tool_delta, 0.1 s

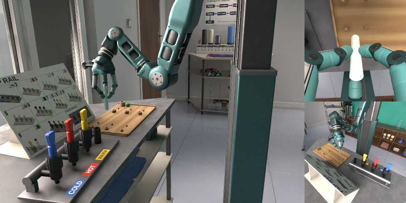R -201 284 1060, 0 100 1, 78 -1 63, 10, tips 0 -13 152, 13 7 152, -11 6 152. Base. Camera 439, -1 29 96, 100 3 0

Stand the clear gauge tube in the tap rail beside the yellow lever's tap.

R463462497500500499490t500515491i480488487m520489486
